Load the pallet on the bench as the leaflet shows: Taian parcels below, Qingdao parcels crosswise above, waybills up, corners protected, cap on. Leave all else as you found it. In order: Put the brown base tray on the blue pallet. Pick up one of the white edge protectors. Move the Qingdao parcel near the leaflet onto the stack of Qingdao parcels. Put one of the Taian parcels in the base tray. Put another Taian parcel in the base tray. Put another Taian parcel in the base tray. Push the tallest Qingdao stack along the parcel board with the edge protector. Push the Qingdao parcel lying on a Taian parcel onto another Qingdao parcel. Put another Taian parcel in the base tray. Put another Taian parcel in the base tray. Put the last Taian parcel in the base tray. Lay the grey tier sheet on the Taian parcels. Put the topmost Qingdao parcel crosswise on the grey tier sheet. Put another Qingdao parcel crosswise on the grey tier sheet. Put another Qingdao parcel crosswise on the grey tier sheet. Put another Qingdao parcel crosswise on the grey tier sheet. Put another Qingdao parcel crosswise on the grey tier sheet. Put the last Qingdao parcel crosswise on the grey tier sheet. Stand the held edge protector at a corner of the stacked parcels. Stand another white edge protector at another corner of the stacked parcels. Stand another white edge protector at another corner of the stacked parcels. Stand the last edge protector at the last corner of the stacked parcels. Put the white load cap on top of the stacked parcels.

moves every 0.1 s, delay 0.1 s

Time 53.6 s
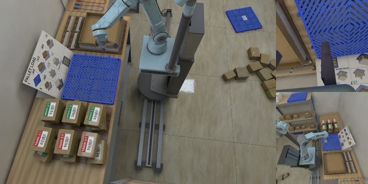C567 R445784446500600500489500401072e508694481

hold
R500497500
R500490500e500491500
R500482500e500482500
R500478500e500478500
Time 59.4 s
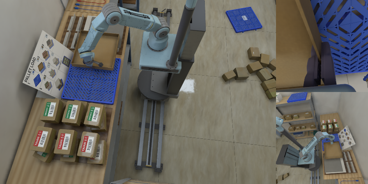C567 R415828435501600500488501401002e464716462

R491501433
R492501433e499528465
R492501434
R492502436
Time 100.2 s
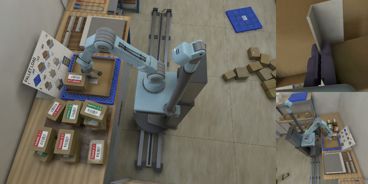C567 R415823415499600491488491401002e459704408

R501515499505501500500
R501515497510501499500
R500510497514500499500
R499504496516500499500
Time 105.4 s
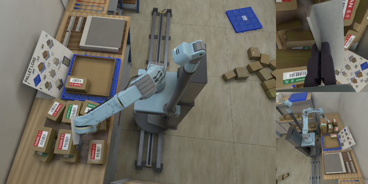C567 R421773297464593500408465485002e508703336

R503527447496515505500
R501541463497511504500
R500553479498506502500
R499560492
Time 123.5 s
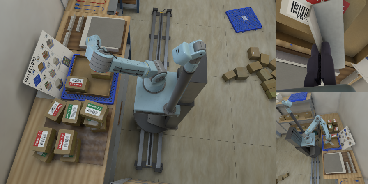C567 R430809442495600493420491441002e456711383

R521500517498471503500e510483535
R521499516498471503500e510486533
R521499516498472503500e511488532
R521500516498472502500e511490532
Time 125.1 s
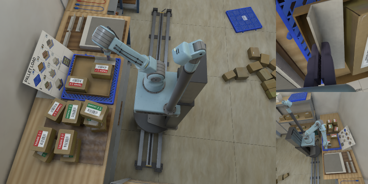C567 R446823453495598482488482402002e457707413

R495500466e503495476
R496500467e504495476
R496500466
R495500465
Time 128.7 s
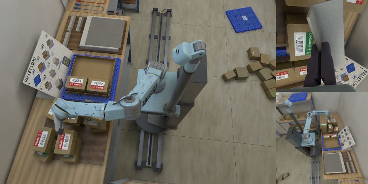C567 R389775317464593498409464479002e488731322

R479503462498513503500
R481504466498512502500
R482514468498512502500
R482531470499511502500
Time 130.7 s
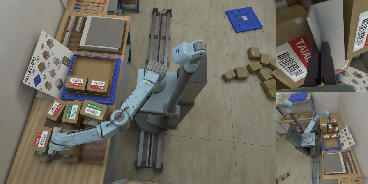C567 R381802292459591505409459506002e480759316

R521500498501497499500
R515500499
R508500499
R504492498
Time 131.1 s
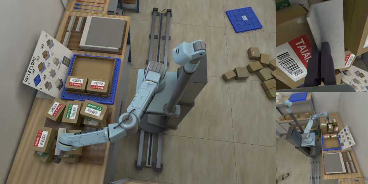C567 R390802291459591504409459502002e489756312

R506479496500500499500
R522480489500500496500
R542493481500500493500e527490492
R555503476500500492500e537495488
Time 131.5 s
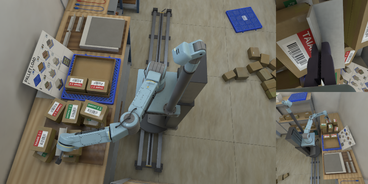C567 R397796288463593504407463502002e496750310

R558505476500500491500e538496489
R553505479500500491500
R545504481500500492500
R532503487500500495500
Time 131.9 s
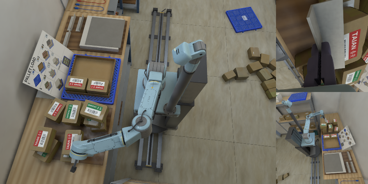C567 R419798279474596503404474502002e508749307

R513501495500500498500
hold
hold
R499502500500500498500
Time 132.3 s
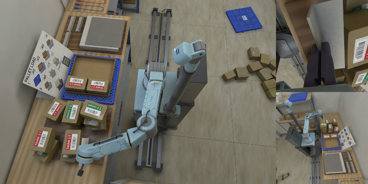C567 R427799276478598503402478502002e513748306

R496513500500500489500
R493526500500500481500
R493538500499500484500
R498544500499500492500
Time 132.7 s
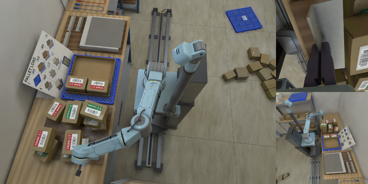C567 R425804275493600503400493502002e503749308

R501539500
R500527500
R500513500
R498505500
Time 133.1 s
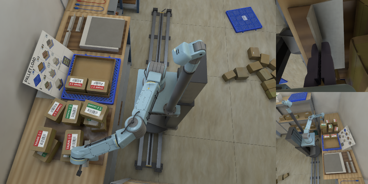C567 R425820275500600503400500502002e498757308

R489501501e488508502
R479500501
R475500501
R478500500
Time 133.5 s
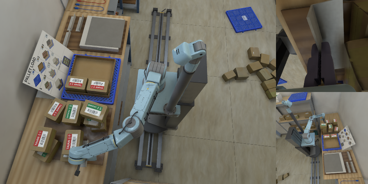C567 R419821276500600503400500502002e490761310

R486500500500500500500
R494499500500500501500
R500495500500500505500
R501490500500500509500
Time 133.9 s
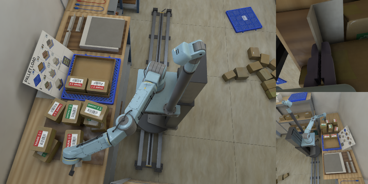C567 R414821276499600503400499502002e488762311

R502487500501500508500
R501487500501500505500
R500492500
R500497500
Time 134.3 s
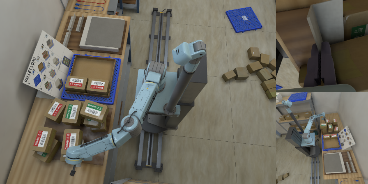C567 R414817276490599503401490502002e493759310

R500499500
hold
hold
R500491500
R500481500
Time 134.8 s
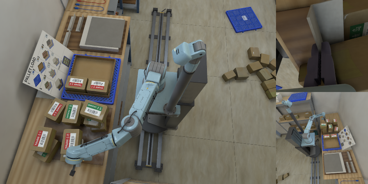C567 R414816275489599503401489502002e493759310

R500469500
R500461500
R500452502
R500447505501499501500e497475509
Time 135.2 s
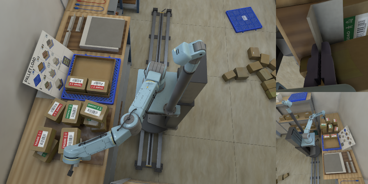C567 R414802275489599503401489502002e492749312

R500446517501496501500e503469509
R501452530500492500500e511464510
R502467543500489500500
R502481553501487500500
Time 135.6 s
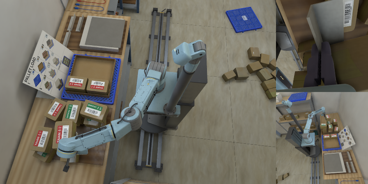C567 R414782282489599502401489496002e494738316

R502493558501486500500
R501498561501486500500e513469514
R502500561501486500500e508471516
R502500562501485501500e504471519
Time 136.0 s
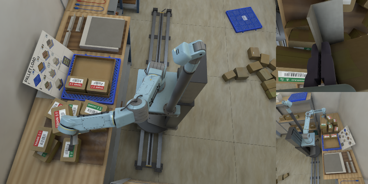C567 R415777307489599499404489475002e501723321

R502500562501485501500
R502500561501485500500
R501499562501485500500
R501499562501486501500e492475530
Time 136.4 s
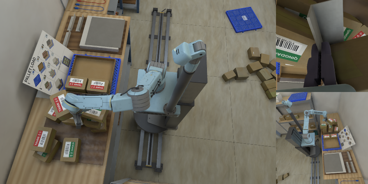C567 R416777337490599496414489451002e501706336

R502499561501486501500e491477531
R502500561501485500500e489478534
R502499562501485500500e487480537
R502499561501485501500e487482537
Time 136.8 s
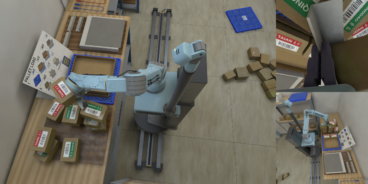C567 R417777364491599494427489432002e495697351

R502499562501485501500e486484538
R502499561500486501500e485488538
R502499562500485500500e485490538
R502499561500485501500e484493537
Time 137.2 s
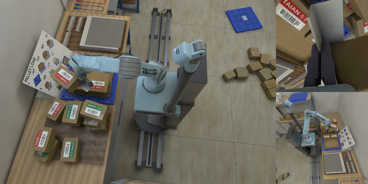C567 R418777387492599492442489419002e491692363

R502499562501485501500
R502499562501485501500
R502500561500485501500
R502502560500486500500e480504535
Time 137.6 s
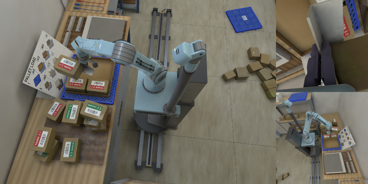C567 R419777414494599491463489408002e483689380

R502512557500487500500e476510531
R502524553500487501500e472514531
R501539539500490501500
R501551523500494501500
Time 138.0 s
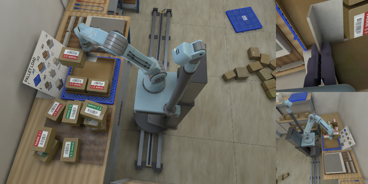C567 R420783439496599489483489402002e473693394

R500557509
R500558502e471527508
R500551499e474526506
R500544499
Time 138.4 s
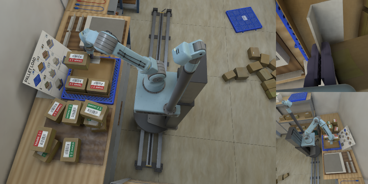C567 R420807446496599489488488401002e460704401

R500532499
R501524499
R500513499
hold
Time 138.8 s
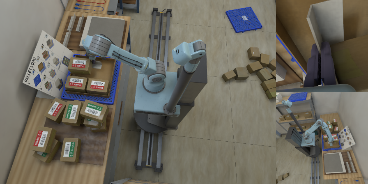C567 R420823445496599489488489401002e451713404

hold
hold
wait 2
R500507500503500500500
R499515499506500500500
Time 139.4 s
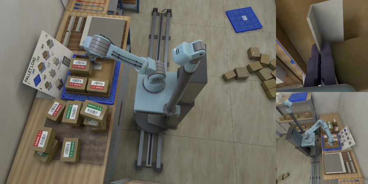C567 R420823445496599489488489401002e452713404

R498515497510500499500
R499509496514500499500
R499503495517500499500e496512456
R499499495518500498500e497515451
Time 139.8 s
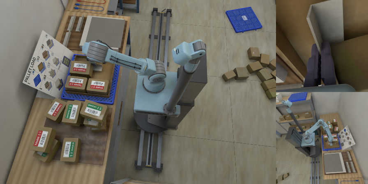C567 R420829445498600504487503401002e448717396

R499497496517500498500
R500496499515500499500
R501497506510500499500
R502498513505500499500
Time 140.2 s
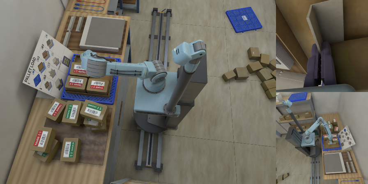C567 R420828443500596528488528405002e448723377

R502500521
R503502524502500500500
R503503521
R502502516
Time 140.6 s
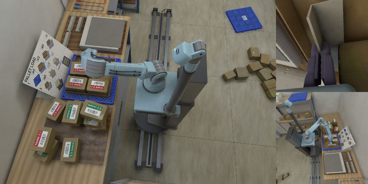C567 R421828451501594533488533407002e446725380

R501500510
R500500504499500500500
R499500500494500500500
R499500500489500501500e502490525
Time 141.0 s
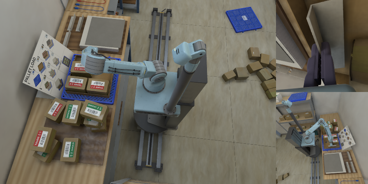C567 R421829456501595532488532406002e445724386

R499500500483500502500
R498499496480500503500
R497498488485500502500
R497499479493500501500
